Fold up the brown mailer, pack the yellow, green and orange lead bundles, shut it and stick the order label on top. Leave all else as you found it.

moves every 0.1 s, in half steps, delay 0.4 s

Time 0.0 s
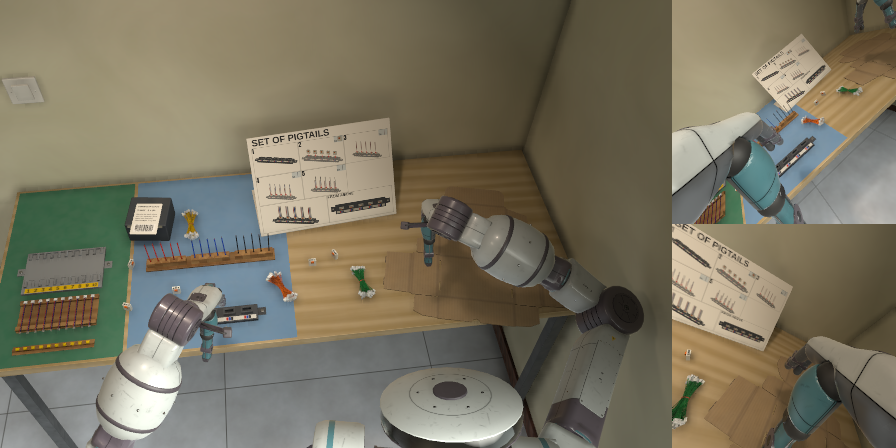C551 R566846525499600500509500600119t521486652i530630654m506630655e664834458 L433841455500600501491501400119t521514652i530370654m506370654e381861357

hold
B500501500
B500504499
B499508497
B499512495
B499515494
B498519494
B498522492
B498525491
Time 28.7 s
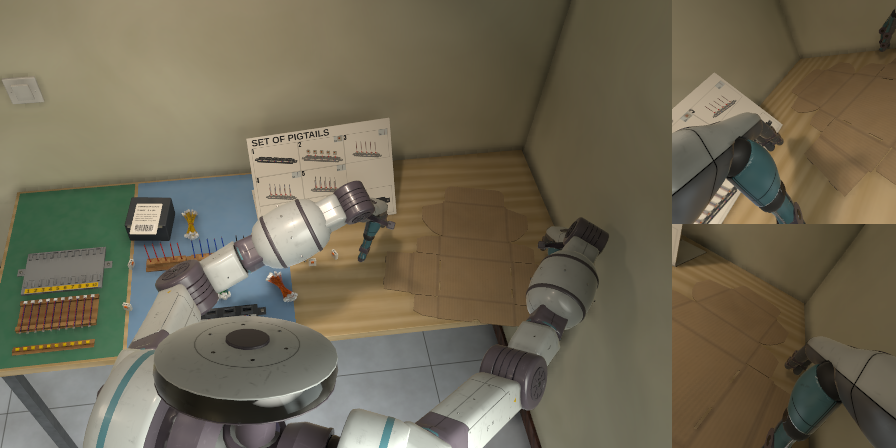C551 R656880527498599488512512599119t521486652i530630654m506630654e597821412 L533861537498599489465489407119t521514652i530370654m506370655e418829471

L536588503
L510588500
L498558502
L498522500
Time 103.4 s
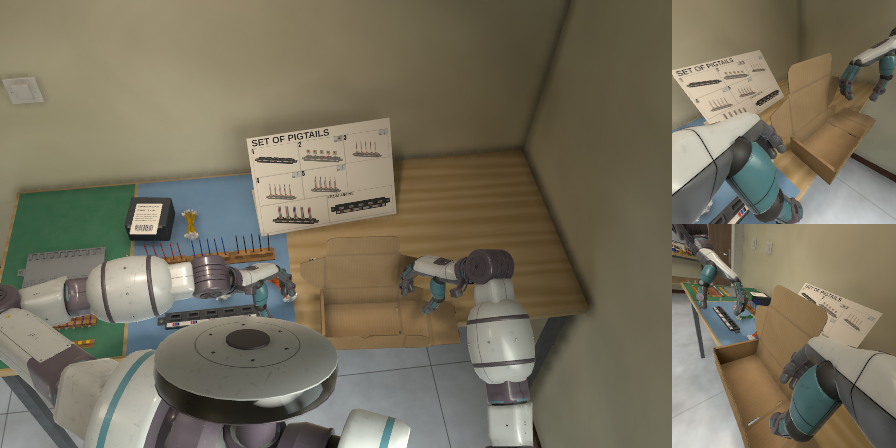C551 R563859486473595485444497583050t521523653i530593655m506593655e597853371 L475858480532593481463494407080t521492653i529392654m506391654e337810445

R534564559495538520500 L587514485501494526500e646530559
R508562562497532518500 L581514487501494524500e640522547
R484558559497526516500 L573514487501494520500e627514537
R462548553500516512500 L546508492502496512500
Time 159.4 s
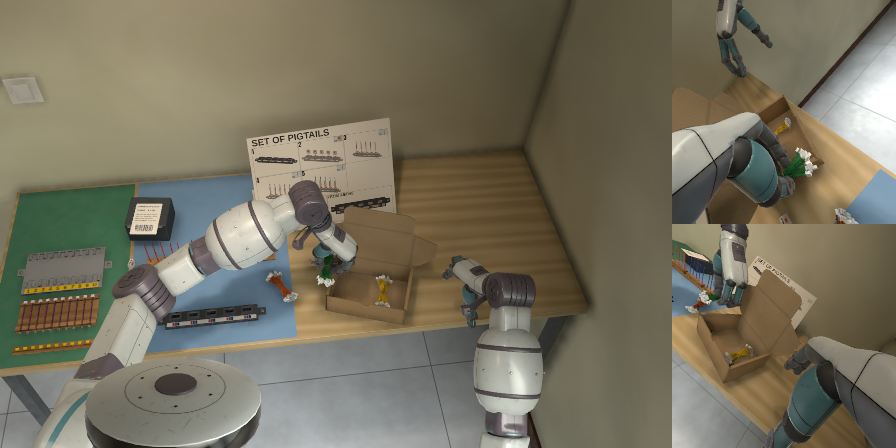C551 R584854484497600508471491595119t521486652i530628654m506631654e584857358 L507862513472595514405471513014t522460653i529425654m506425654e402833472

hold
hold
hold
hold
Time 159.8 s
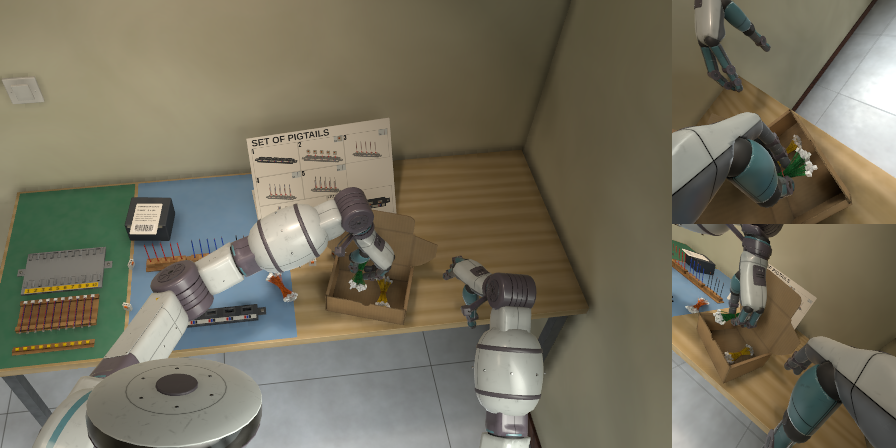C551 R585855484497600508471491595119t521486652i530628654m506631654e584857358 L523863511468593518408465517014t522460653i529425654m506425654e415829471

L495546514502500506500
L489590528502500512500
L487602526500500512500
L491582520500500510500e510516490
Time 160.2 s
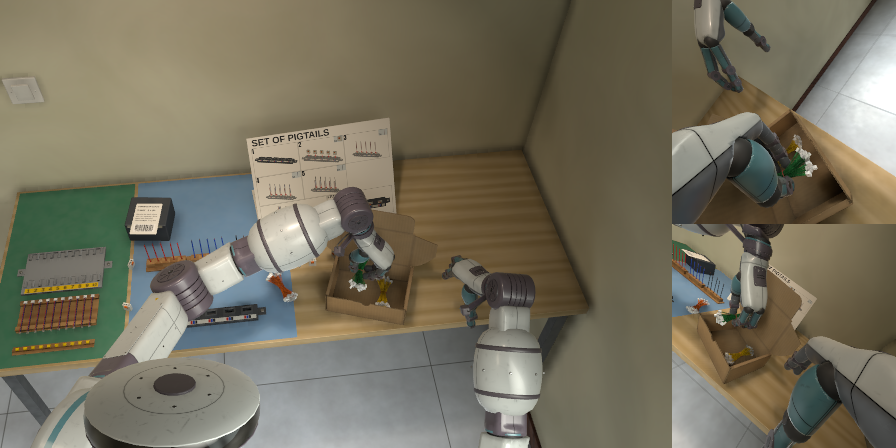C551 R584854484497600508471491595119t521486652i530628654m506631654e584857358 L523863511469593519407466517014t522460653i529425654m506425654e415830471

L496564510e506514492
L500546502e502514494
L500526498
hold
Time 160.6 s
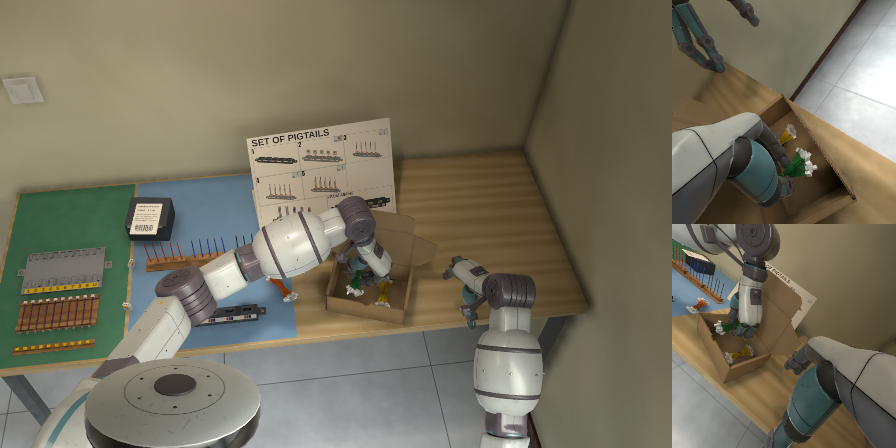C551 R584855484497600508471491595119t521486652i530628654m506631654e584857358 L520880516462591519410459516014t522460653i529425654m506425654e418834469

Lt502470489m500510497
hold
Lt501477492i500513495m500508497
L500498500t500492498i500505499m500503499
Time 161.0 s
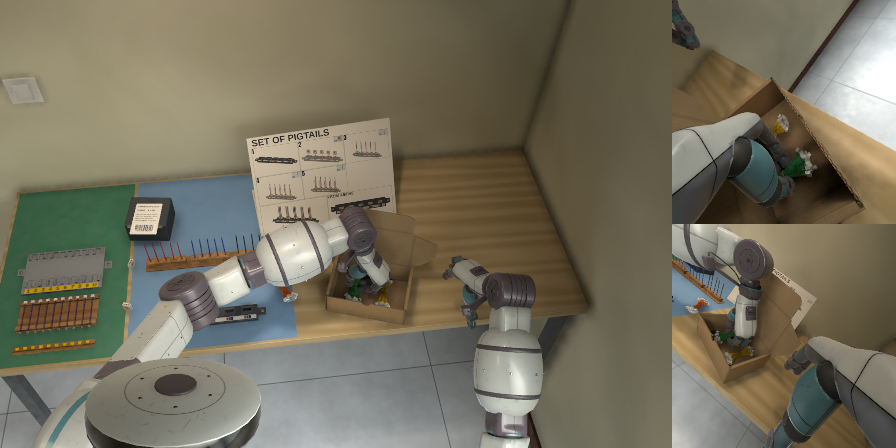C551 R584854484497600508471491595119t521486652i530628654m506631654e584857358 L520888516461590519411458517014t522460653i529425654m506425654e418836468

Lt500501500i500499500m501500499
Lm501499499
L500494500i500499500
L500472500t500500499m500499500
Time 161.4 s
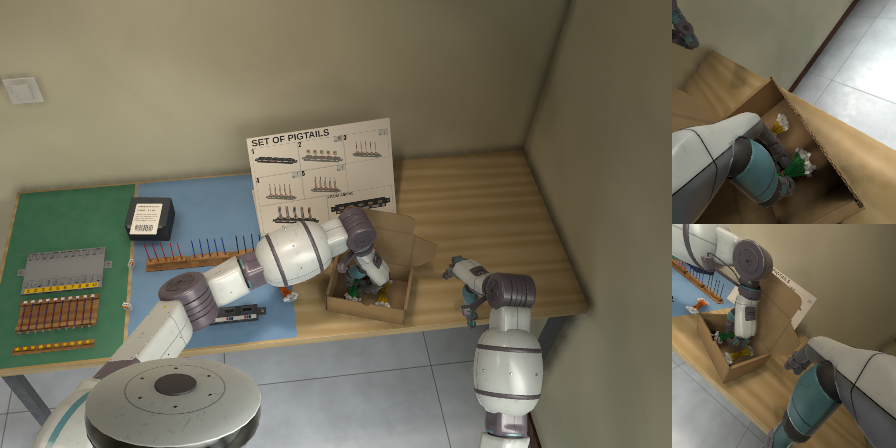C551 R584854484497600508471491595119t521486652i530628654m506631654e584857358 L520888516461590519411458516015t521460653i529425654m505425655e418836468

L502444498t500502500i500497500m500497500
L506420488500500494500t500507500i500492500m500492500
L507408478500498488500t500510500i501489500m500489500
L487416480499492486500t500511500i501488500m500489500
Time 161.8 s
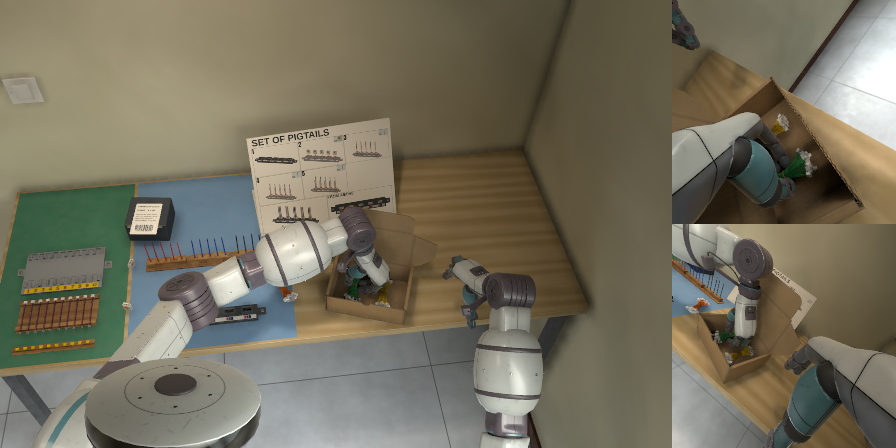C551 R584854484497600508471491595119t521486652i530628654m506631654e584857358 L520887516461590519411458516019t522462653i529423654m506423654e418836468

L460432489497480484500t500510500i501488500m500490500
L420460503493464480500t500509500i500490500m500491500e394524506
L383482516491452478500i500495500e362538499
L365492523493444476500
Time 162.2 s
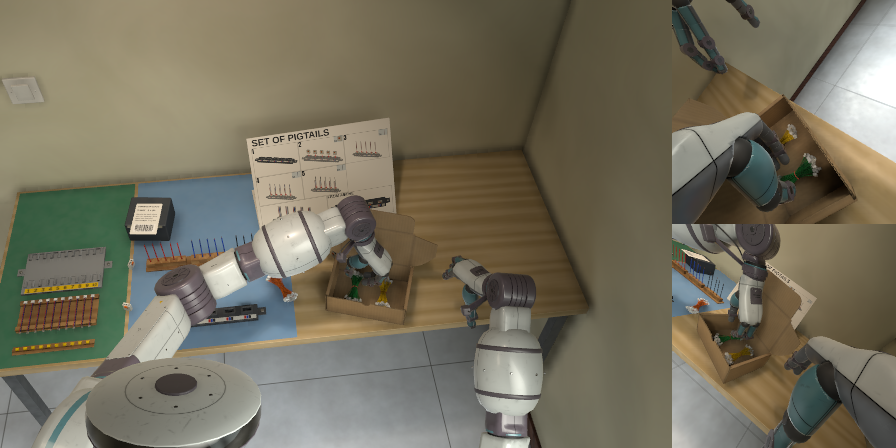C551 R584854484497600508471491595119t521486652i530628654m506631654e584857358 L521870513466592519408463515036t521470653i529414654m506414654e413831471

L363494521495444476500
L367492519497444476500
L371494517499446478500
L387496514501452480500
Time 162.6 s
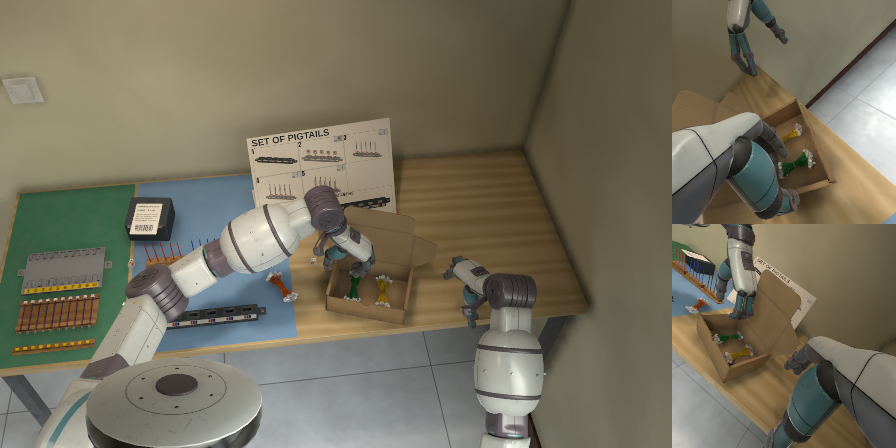C551 R584855484497600508471491595119t521486652i530628654m506631654e584858358 L503861514477597507403478490057t521480653i530403654m506403654e386839470

L410498511501462484500
L450500506500478492500
L484502503
hold
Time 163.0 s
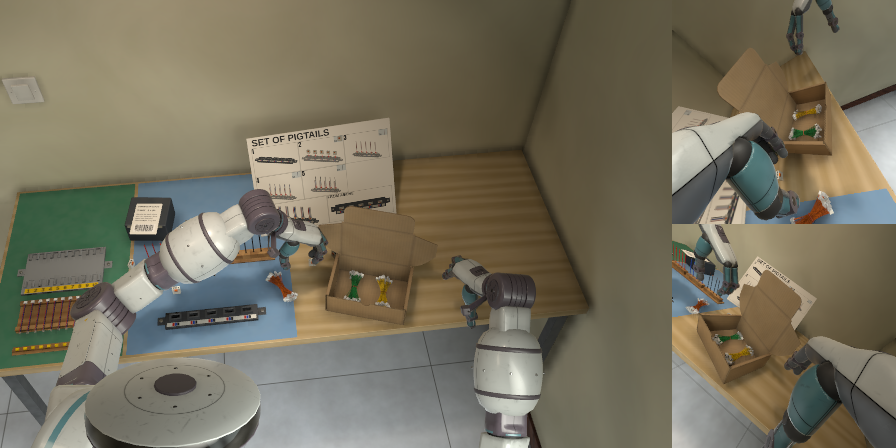C551 R584854484497600508471491595119t521486652i530628654m506631654e584858358 L476860517494600500412495452057t521481653i530403654m506403654e357847461

L502500502
L500508500t500498500i500501500m500501500
L500550500t500494500i500504500m500504500e492514488
L500596500
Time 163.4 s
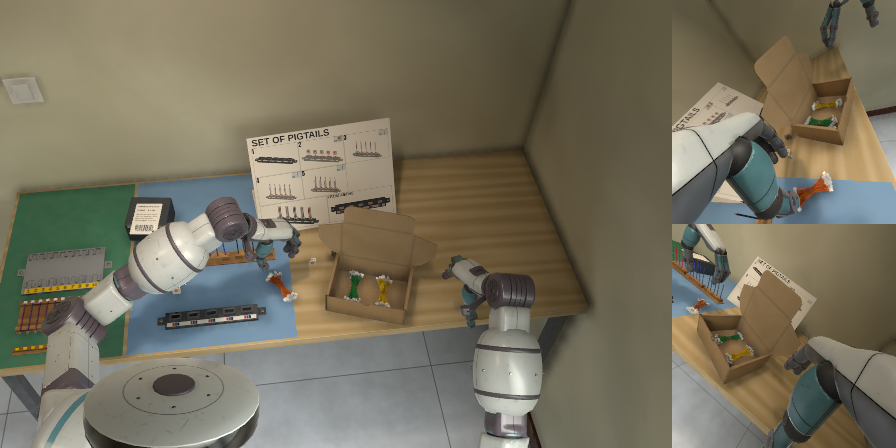C551 R584854484497600508471491595119t521486652i530628654m506631654e584857358 L467859518500600500420500440057t521481653i530403654m506403654e351848458

L502620500i500504500m500504500
L502618500t500498500i500501500m500501500
L502586498t501490499i500506500m500503500
L500552498t500500501i500501500m500501500
